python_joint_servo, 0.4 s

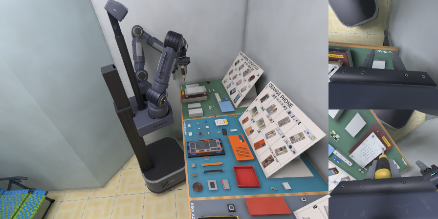R joints -27 31 22 95 -26 73 27, 376 28 232, 0 0 -100, -52 86 0, 29. L joints 2 16 5 121 -29 48 -1, 365 222 122, 0 0 -100, 42 91 0, 44. Torso joints 498. Base. Camera -142 -1081 766, 21 79 -57, 91 -37 -19
right.servo_j([-0.465, 0.547, 0.376, 1.654, -0.449, 1.274, 0.470])
right.gripper.move(0.029)
left.servo_j([0.032, 0.274, 0.090, 2.117, -0.511, 0.841, -0.014])
left.gripper.move(0.044)
torso.move(0.498)
base.move(0.000, 0.000, 0.000)

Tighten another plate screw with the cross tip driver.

right.servo_j([-0.319, 0.591, 0.594, 1.651, -0.556, 1.328, -0.393])
right.gripper.move(0.000)
left.servo_j([0.032, 0.273, 0.090, 2.117, -0.511, 0.841, -0.015])
